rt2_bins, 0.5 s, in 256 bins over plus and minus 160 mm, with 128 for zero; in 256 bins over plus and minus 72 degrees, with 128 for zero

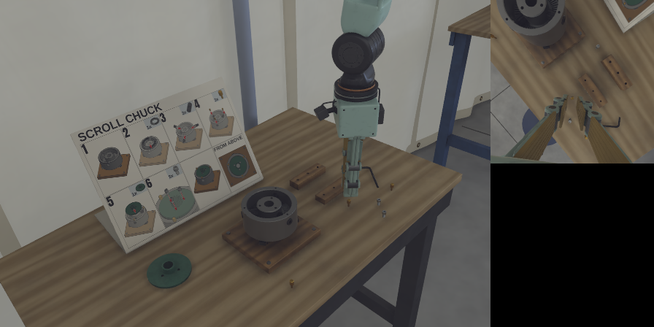R 192 -526 932, 0 0 -100, -71 -71 0, 24. Camera 922 -4 1597, -52 -65 -56, -75 66 -8

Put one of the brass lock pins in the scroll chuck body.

0 128 128 115 128 128 128 220
